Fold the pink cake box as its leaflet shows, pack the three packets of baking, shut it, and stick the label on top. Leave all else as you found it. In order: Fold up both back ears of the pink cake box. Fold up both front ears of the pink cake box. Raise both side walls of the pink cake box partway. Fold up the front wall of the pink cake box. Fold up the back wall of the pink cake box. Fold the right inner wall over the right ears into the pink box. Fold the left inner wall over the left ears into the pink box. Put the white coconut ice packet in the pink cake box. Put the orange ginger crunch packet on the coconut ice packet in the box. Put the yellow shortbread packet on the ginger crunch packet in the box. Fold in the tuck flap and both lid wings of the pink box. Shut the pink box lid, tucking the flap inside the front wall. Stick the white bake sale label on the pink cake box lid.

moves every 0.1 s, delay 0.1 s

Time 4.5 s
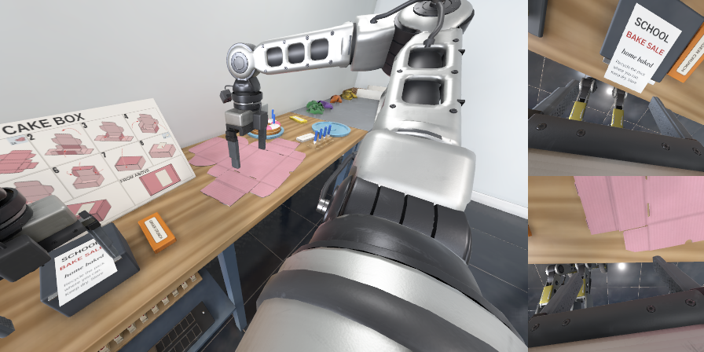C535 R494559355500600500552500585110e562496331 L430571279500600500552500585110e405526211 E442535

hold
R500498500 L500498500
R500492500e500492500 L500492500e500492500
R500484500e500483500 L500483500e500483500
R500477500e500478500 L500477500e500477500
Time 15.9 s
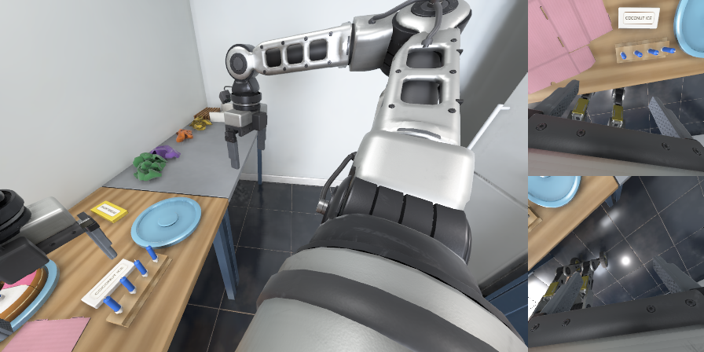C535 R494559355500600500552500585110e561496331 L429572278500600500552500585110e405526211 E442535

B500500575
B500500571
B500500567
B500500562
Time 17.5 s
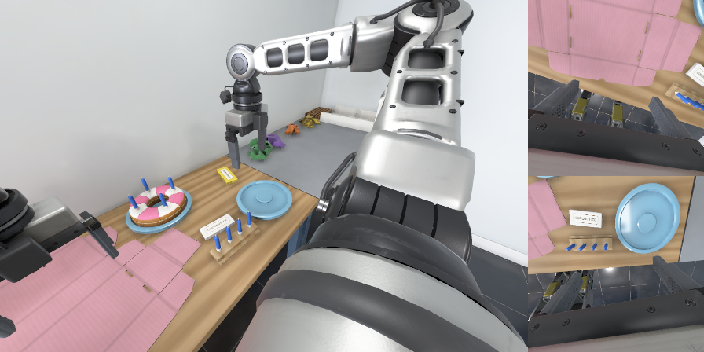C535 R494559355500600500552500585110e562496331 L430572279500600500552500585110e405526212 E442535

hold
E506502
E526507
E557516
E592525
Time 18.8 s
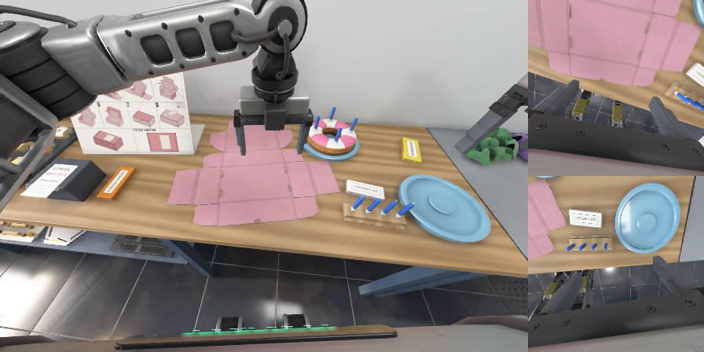C551 R608553305500600500600500501110e624490235 L510565319500600500600500501110e440519305 E500551

hold
hold
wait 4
L502500498499499499500
L505501496497497497500
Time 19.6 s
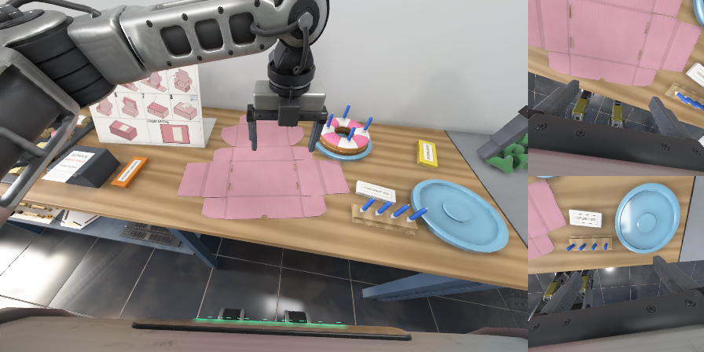C552 R611552301500600500600500497110e624490231 L513565319500600500600500497110e443519307 E502552

L508501492495495495500e499500500
L511500489493492492500e497499500
L515499486491490490500e496500500
L519497483488487488500e494499499
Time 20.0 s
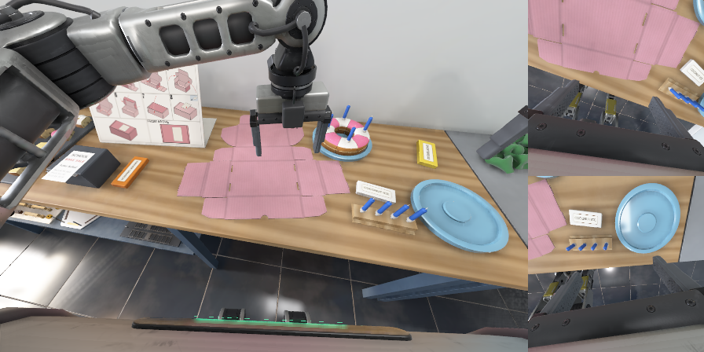C552 R611553301500600500600500497110e624490231 L517565315509599492599491507110e441520307 E502552

L522495480485484487500e493499499
L525490478481481486500e495502500
L528485478478478486500e494503500
L529480479474475485500e491503499
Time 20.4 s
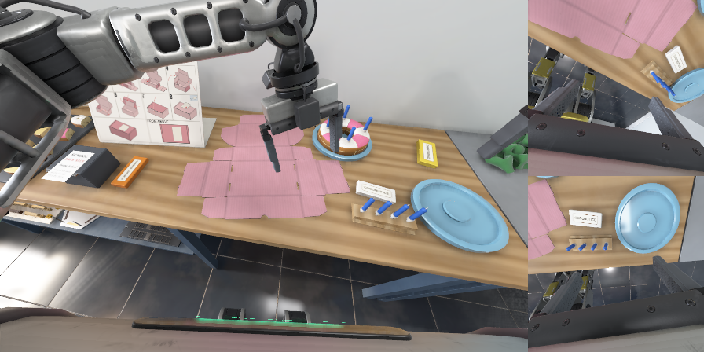C552 R611553301500600500600500497110e624490231 L527562307532591474591478535110e439521307 E502552

L530473482470473485500e491503499
L531466487466470486500e489501498
L530460493462468487500e489500498
L528456502457467488500e489502498
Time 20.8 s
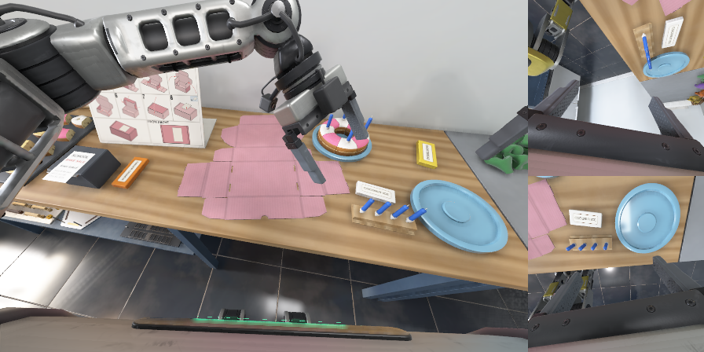C552 R611553301500600500600500497110e624490231 L539552300560569459567484572110e436520307 E502552

L525452513453466488500e488505498
L520453525449465489500e489505498
L514455537446465490500e487503497
L507461548442466491500e488502497
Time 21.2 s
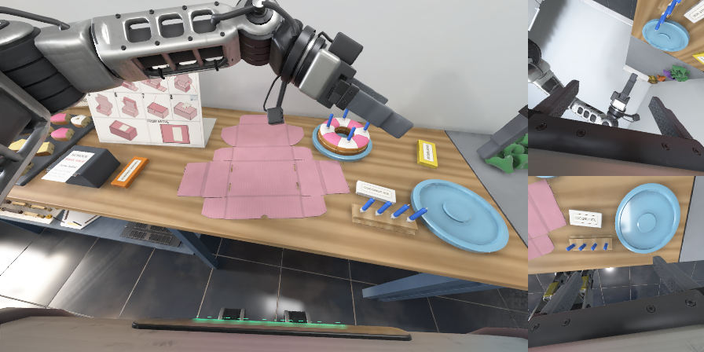C552 R611552301500600500600500497110e624490231 L549532305589528464525536590110e431521306 E502552

L498470557440466490500
L490482565438466490500
L481495569437466489500
L473509569437466489500
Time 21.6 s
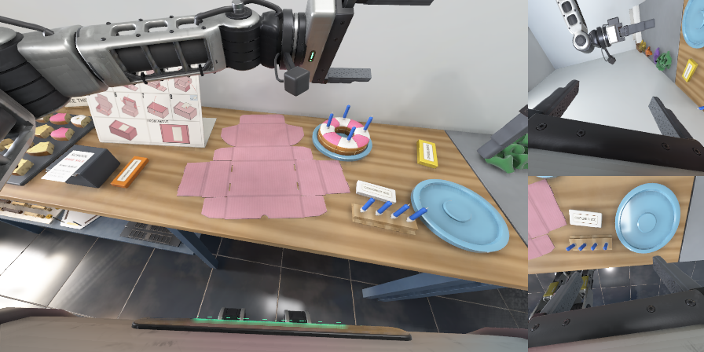C552 R611552301500600500600500497110e624490231 L548518332600498510500597523110e424522304 E502552

L465524564438465488500
L458536557439465488500
L452548547441465488500
L447555537444463490500
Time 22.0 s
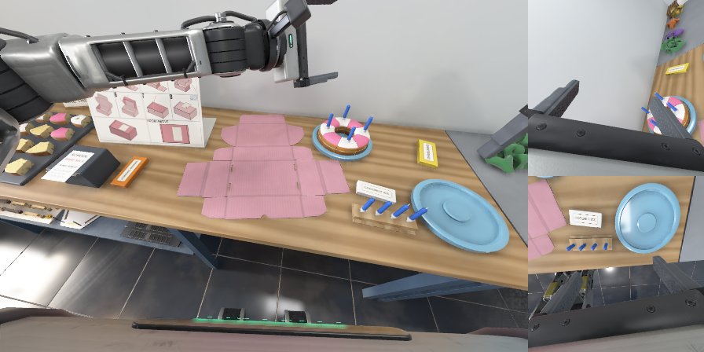C552 R611552301500600500600500497110e624490231 L535528356586509551521583449110e420523303 E502552

Re500499500 L442560526448463492500e489502495
L439561515453463495500e488500494
L435560506457464498500
L435557496460467500500
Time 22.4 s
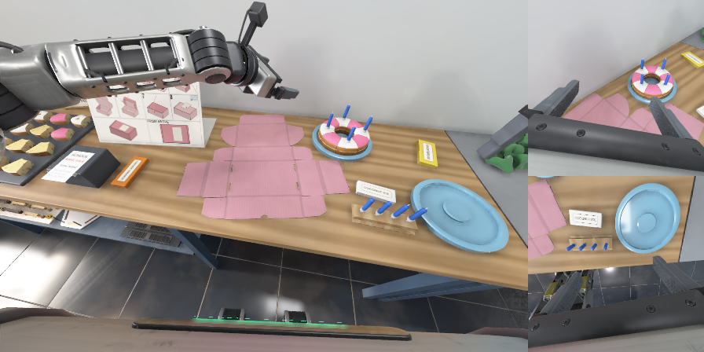C552 R611553301500600500600500497110e624490231 L507556368550554568570520432110e414525300 E502552

L438550487463470502500
L444543480466473504500
L450535475469477504500
L457528472472481503500
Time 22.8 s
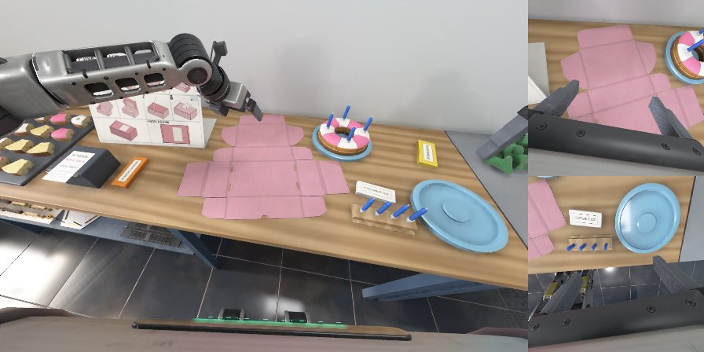C552 R611553301500600500600500497110e624490231 L484575363526583549592495461110e410527297 E502552

L464522471475484503500
L471516472478486503500
L477511474481489502500
L482507478484491502500
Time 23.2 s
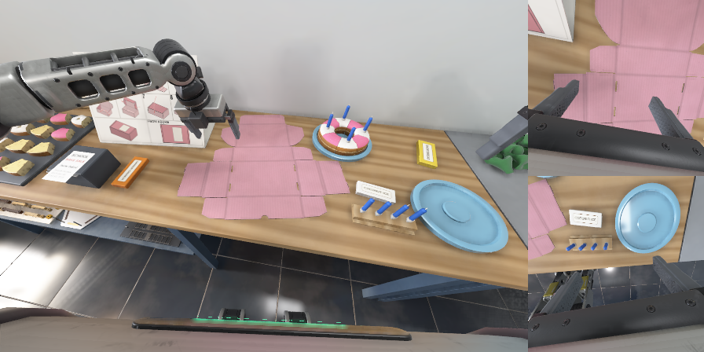C552 R611553301500600500600500497110e624490231 L467585349512598516599489491110e405529294 E502552

L487505483488493502500
L492503488491496501500
L495502493495498500500
L498500497498499500500
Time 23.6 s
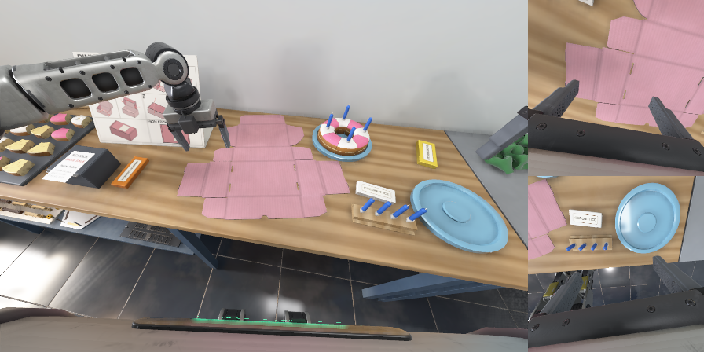C552 R611553301500600500600500497110e624490231 L462587343510600502600490501110e404529293 E502552

hold
hold
hold
R500521491500500500486 L500502505500500500494
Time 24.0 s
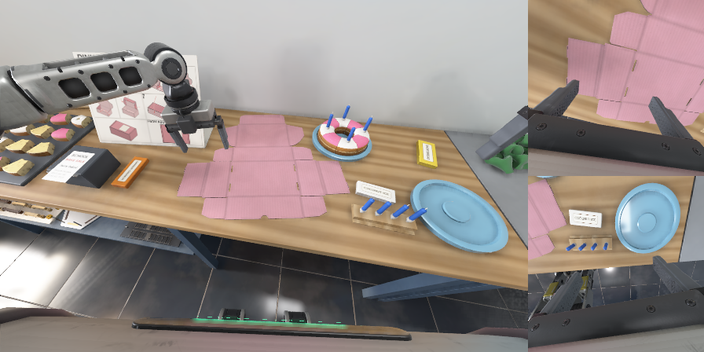C552 R611553301500600500600500497110e624490231 L462587342510600500600490502110e404529293 E502552

R499542483500500500472 L500503509500500500488
R499552480 L500504510
R499551480500500500486e504510491 L500503511500500500494
R499551479e502506495 L499503511
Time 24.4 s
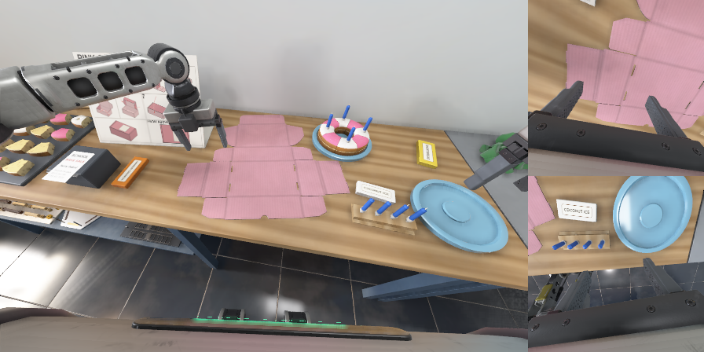C552 R611570294500600500600500497069e627496227 L462588346510600500600490502092e405530294 E502552

R498550481500500500488e503507500 L500503511500501500494
R492547490 L500504510
R487541499 L500504510501500500494
R486524507 L500503508
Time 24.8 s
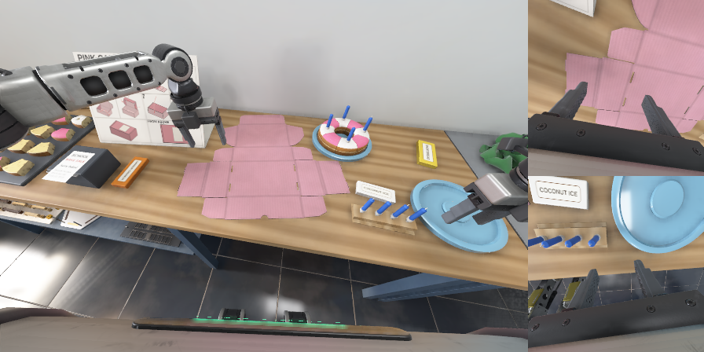C552 R608591288500600500600500497056e629500227 L462590350510600500600490502080e408530296 E502552

R487508511 L500501505
R489500513500499501500 L500501503
R488499513 L500502502
R490500513 L500502503
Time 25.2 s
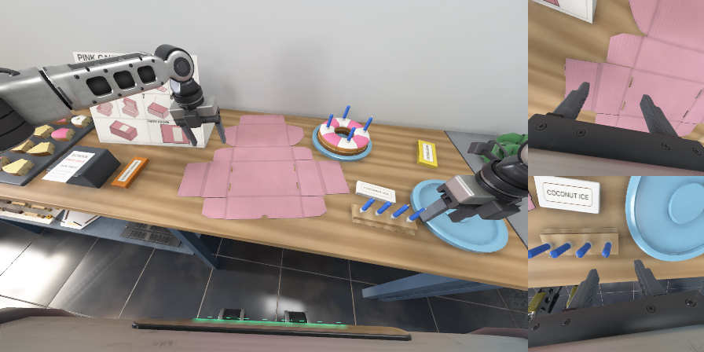C552 R603594293499600500600501498056e632513232 L462590352510600501599490502080e410531297 E502552

R491500513 L500502503
R488500516e489590510 L500502503500500500495
R481500523500500501500e480577527 L500503504
R475500528e479550537 L499505506500500500495
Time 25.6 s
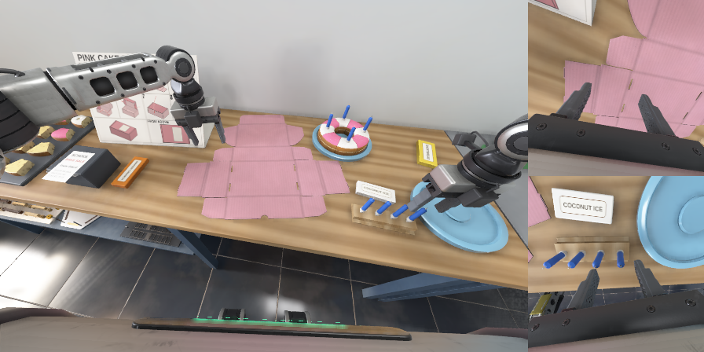C552 R598594300498600500600502498056e631543234 L462591354510600501600490502075e410531298 E502552

R471500533e482526543 L499506507
R467500538500499501500e482512548 L500506508500500500495
R465499541e481504549 L500506509
R464498543501499502500e479497548 L500506509500500500497
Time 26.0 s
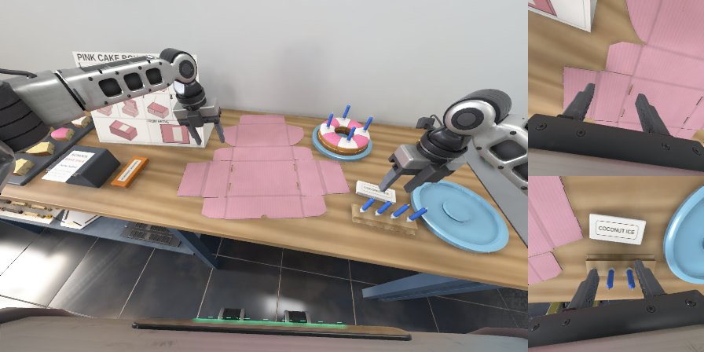C552 R585594314497600499600503499056e623557252 L462593357510600500600490502065e413532299 E502552

R464498543e476497546 L500507508
R464499542e473496544 L500507507
R465499542500500502500e470495541 L500508506
R465499543501499502500e466495538 L500509504500500500497
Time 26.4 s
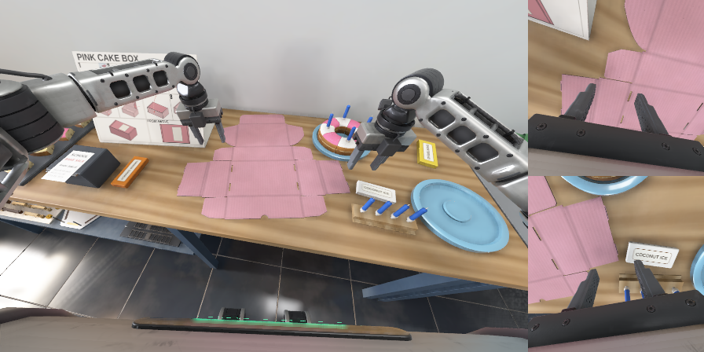C552 R570594332496600499600504499056e612556272 L461596360510600500599490502062e416534300 E502552

R465499542501499502500 L500511502
R464499542 L500511502
R465502542501499502500 L500510503
R465506542 L500510503500500500497
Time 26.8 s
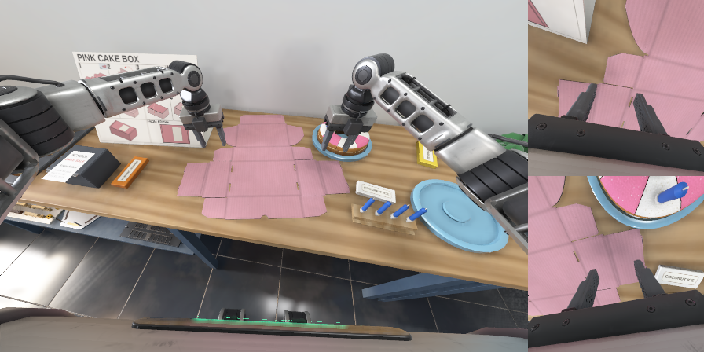C552 R555593351493600500600507500056e596554288 L461601361510600500600490502059e418536301 E502552

R472519534500499502500 L500510502
R481536523 L500510502
R491535512 L500508502
R497519504501500501500
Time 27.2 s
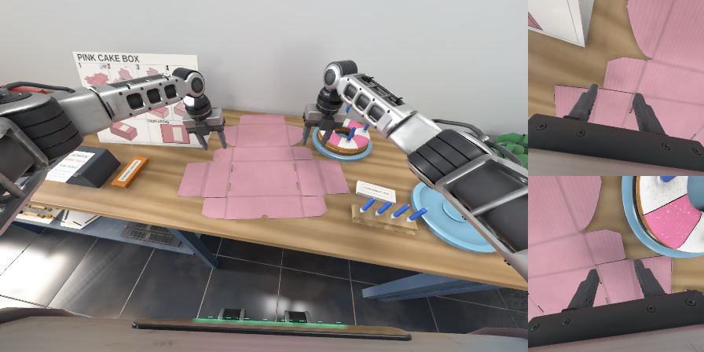C552 R544603363492600499600508502056e578551297 L462605362510600500600490502056e420538301 E502552

hold
hold
R500503500 L500502500
R500515500 L500515500
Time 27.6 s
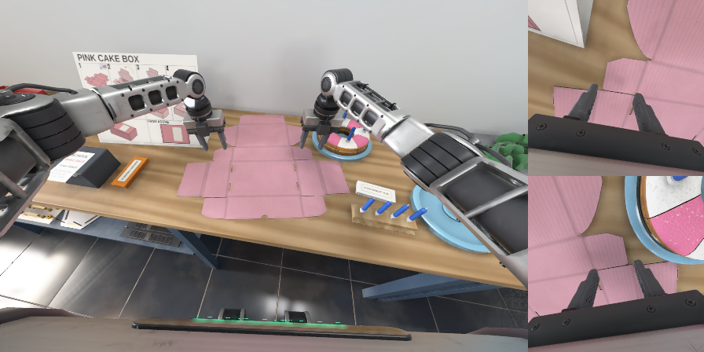C552 R544606364491600500600509502056e576553297 L461606363510600500600490502056e420539301 E502552

R499528500 L500528500
R498529500 L501529500
R497522500 L503522500
R493511500 L507511500
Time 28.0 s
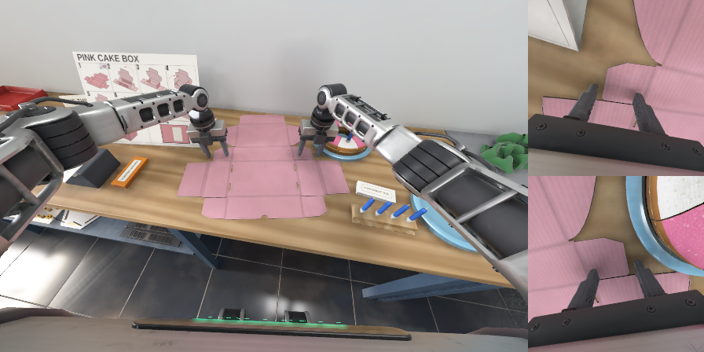C552 R543616364491600499600509502056e573556296 L462616362510600500600490502056e422543301 E502552

R490505500 L511505500
R489505500 L511505500
hold
hold
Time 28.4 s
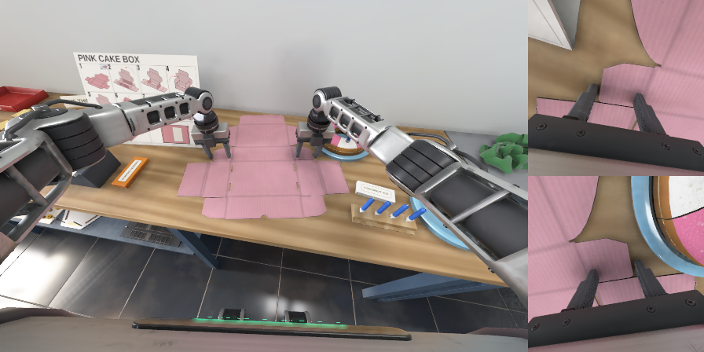C551 R542617364493600500600507501057e571556297 L463617363507600500600493502057e425544302 E502552

hold
R494502499 L508502500
R493500499 L508500500
R496497500 L506497500
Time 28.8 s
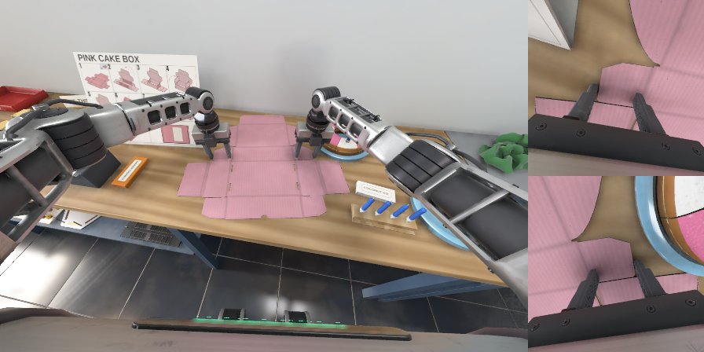C551 R541617364493600500600507502056e571556297 L464617363507600500600493502056e425544302 E502552

R497493500 L504494499
R495487500 L505488499e496491501
R494483500 L506483500
R491481500 L509480500
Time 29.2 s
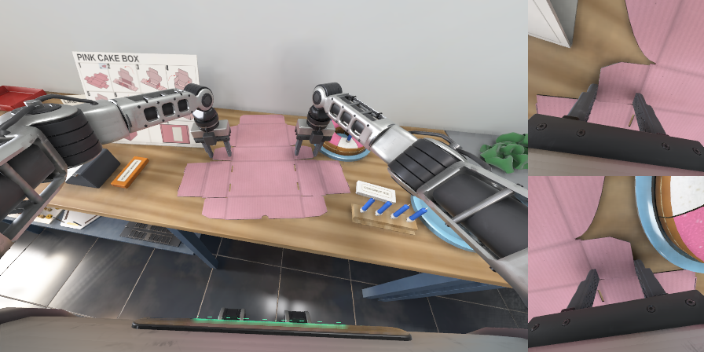C552 R541613364492600500600508501057e572556297 L464613362508600500600492502056e424543302 E502552

R491482500 L509482500
R501493500 L499493500
R513507500500500503500 L488507500
R514519500500500503500 L486519500500500498500
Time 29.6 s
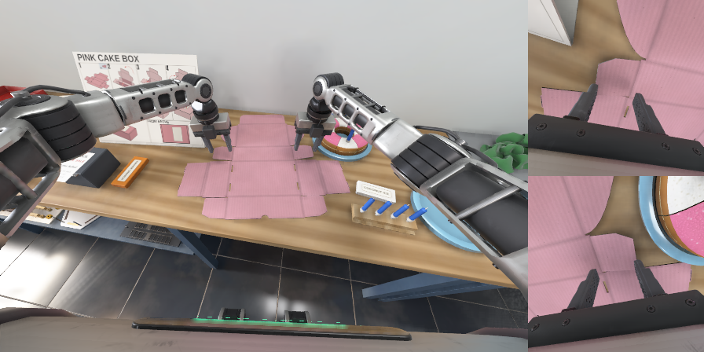C552 R540609364491600500600509502056e572554298 L465609363509600500600491502056e423540302 E502552

R505522500500500503500 L495522500500500497500
R493512500500500504500e499502499 L505512500500500495500
R488499500500500506500 L513498500501500493500
R488488500500500508500 L513487500501500492500
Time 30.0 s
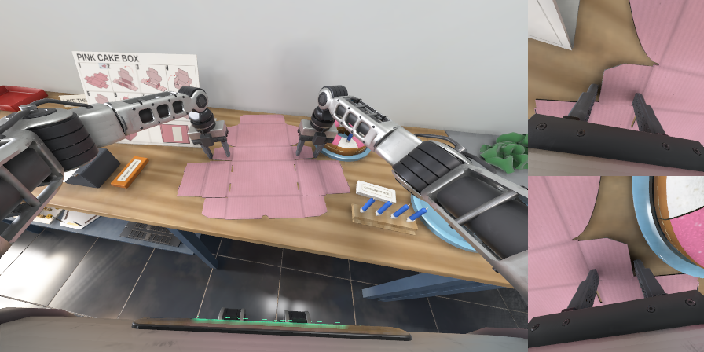C552 R541615364485599500599515502056e574556296 L464615363515599500599485502056e422544301 E502552

R488482499500500510500 L513483500500500491500
R482480499500499511500 L518481500500501490500
R477482499500499511500 L524481499500501489500
R472485499500499509500 L528484500500501490500
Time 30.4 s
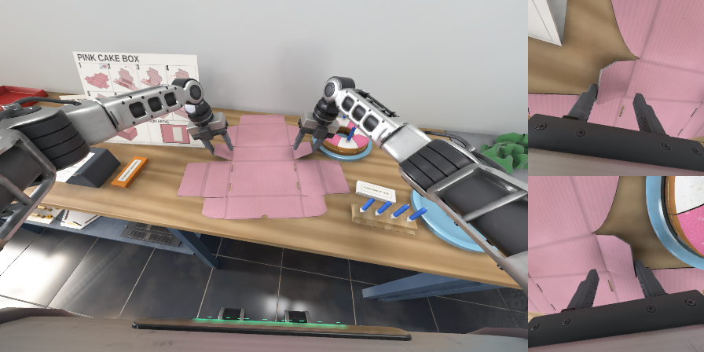C551 R537608364473596500596527502056e576556296 L468608363526596501596474502056e419543300 E502552

R472486499500500506494 L527487500500500493494e507496504
R472489500500500505500 L528490500500500495500
R475495500500500506490 L527495500500500495494
R477504500500500507500 L524504500500500493500
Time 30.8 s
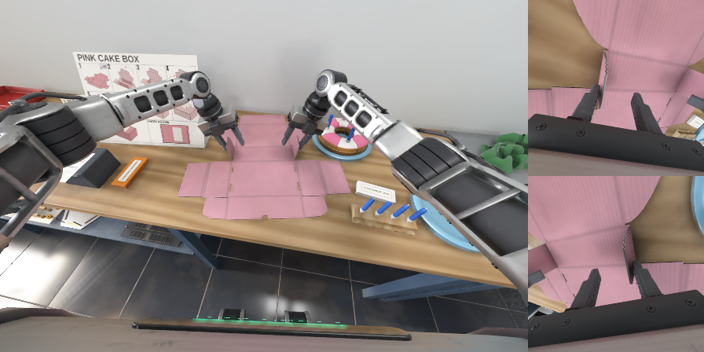C552 R525603363464593499593536502044e572555297 L480603363535594501594465501044e422542301 E502552

R478511500500500509500 L521511500500500491500
R482516499499500509500 L516515501500500490500
R488518500500500509500 L512518501500500491500
R493516500500500506500 L508516500500500494500
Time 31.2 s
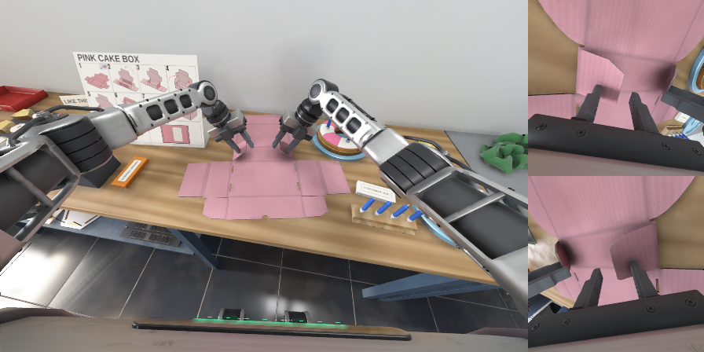C552 R517608363453588499588547502044e568558296 L488608363547588501588453501044e426547301 E502552

R496512500 L505513500
R498507500
R500500500500500499500 L500499500500500501500
R504484500500500494500 L496484500500500506500
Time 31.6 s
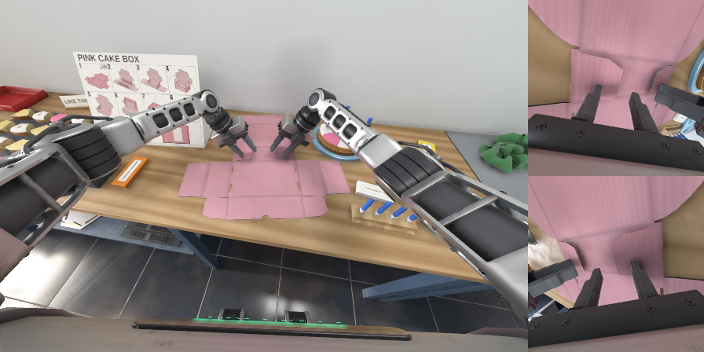C551 R515612363450587499587550502044e566560296 L490612363550587501587450501044e428550301 E502552

R510465500500500489500 L490466500500500511500
R520454500501500485500 L479454499500500515500e490465506
R529457497500500484505 L471457496500500516506e486464503
R529477481500500487500 L472477480500500513500
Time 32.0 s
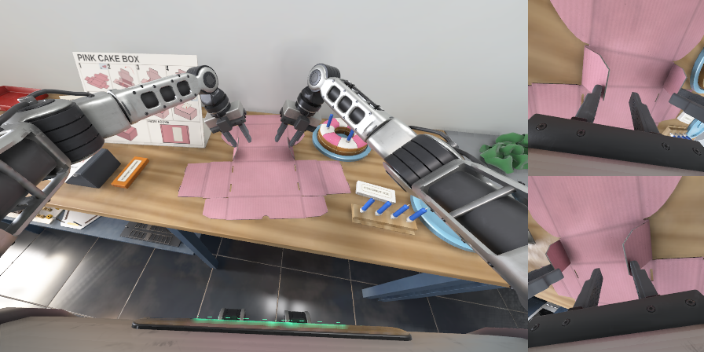C552 R521597363466594500594534502045e569555298 L484597363534594501594466501044e425541303 E502552

R524500463500500490505e539515483 L477500462499500510511
R522514452500500492500e542521477 L480512452499500508500
R520515451499500493500 L482514451500500507500
R519518452499500494500 L483518452499500506500
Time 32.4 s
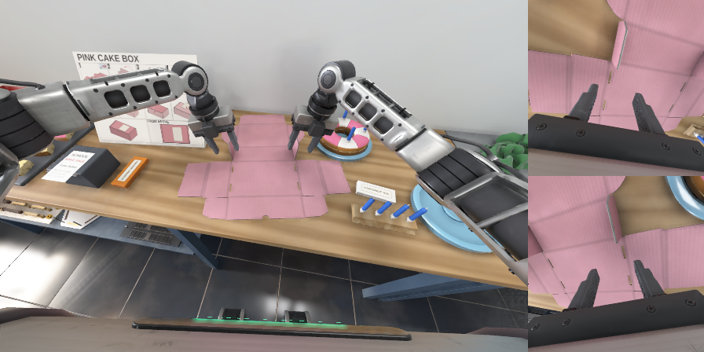C552 R532596348480598501598520502055e583557293 L474596347520598501598480502055e412535298 E502552

R518521453499500496500 L484521453499500505500
R517523453499500496500 L484522453499500504500
R516523454499500496500 L485523453499500503500e477504480
R516524454500500497500 L485523455500500503500e480503481
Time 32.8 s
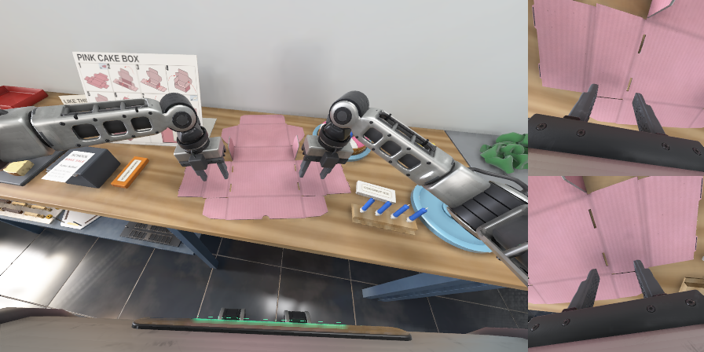C552 R539605328487599500599513502055e597565281 L467605326513599501599487502055e400537290 E502552

R515522457500500497500 L487521458500500503500
R510514473 L492513473499500502500
hold
R500501500
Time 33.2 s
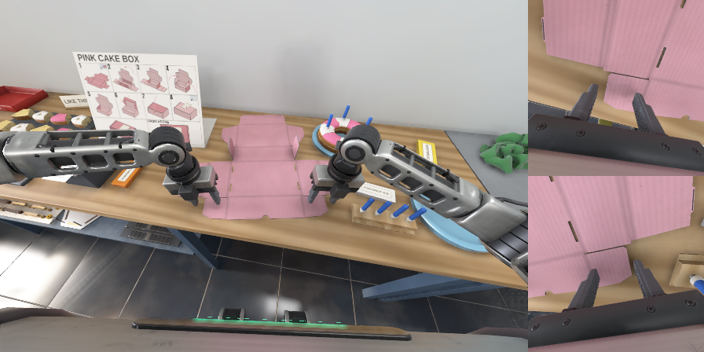C551 R545612314491600501600509502055e606568270 L462612312510600501600490502055e394539283 E502552

hold
hold
L500500500
R500505501 L502505500
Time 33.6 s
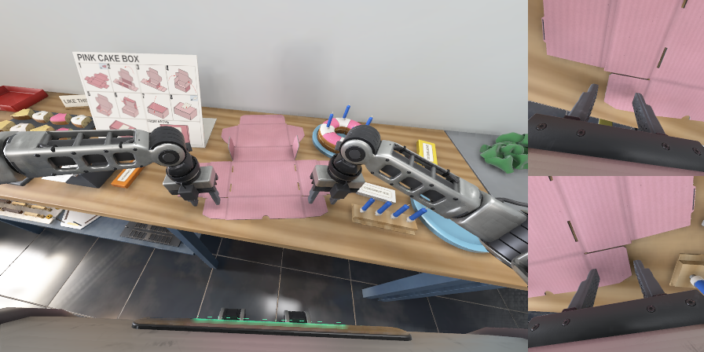C552 R545612314490600500600510502055e606568269 L462612312510600500600490502055e394539283 E502552

R500514501500499500500 L505515499
R497517500 L508517499
R493509500 L510509500
R491502501 L510503501
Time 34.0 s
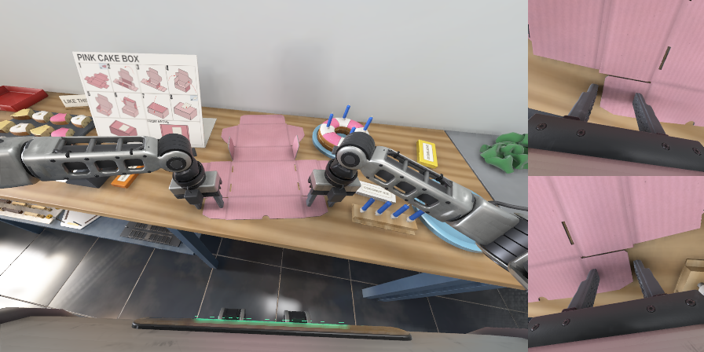C551 R544616314491600500600509502056e605569269 L464616312509600500600491502056e395542284 E502552

R492501501 L509502500
R495499500 L507500500
R497496500 L504496500
R497491500 L505491500
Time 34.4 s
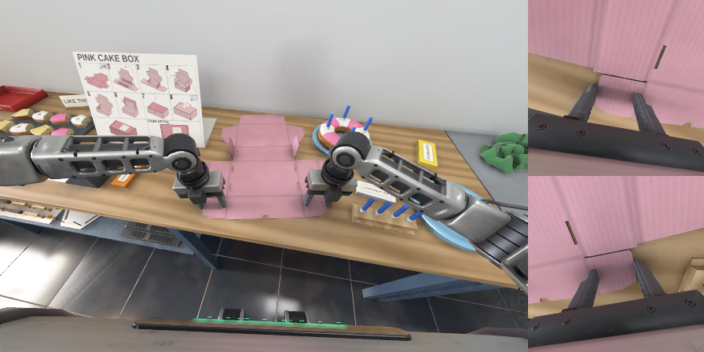C552 R543616314492600500600508502056e604570270 L466616312508600500600492502056e397542286 E502552

R495485500 L506486500
R493482500 L508482500
R490481500 L510480500
R495487500 L504487500
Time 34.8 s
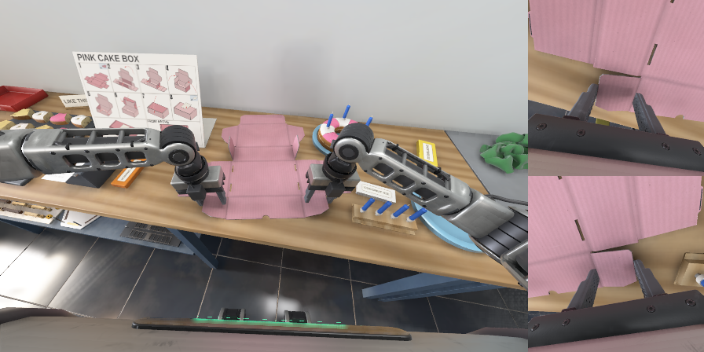C552 R542610314492600500600508502056e604569271 L467610312508600500600492502056e397540286 E502552

R508500500 L492501499
R514514500500500503500 L486513499500500498500
R510522500500500503500 L491521500500500497500e493504492
R499518500500500504500 L500518501501500496500
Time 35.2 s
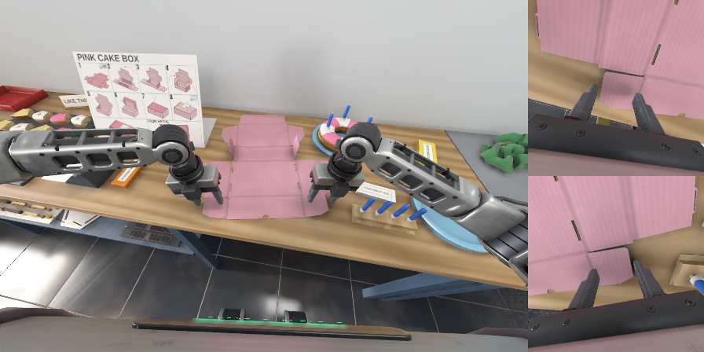C552 R545612314489599500599511502055e606568270 L464612312510599500599490502055e395540284 E502552

R490505500500500505500 L509506501500500495500
R487492500500500507500 L513493500500500493500
R489485500500500509500 L512485500500500491500
R485482499500499510500 L515481500501500489500
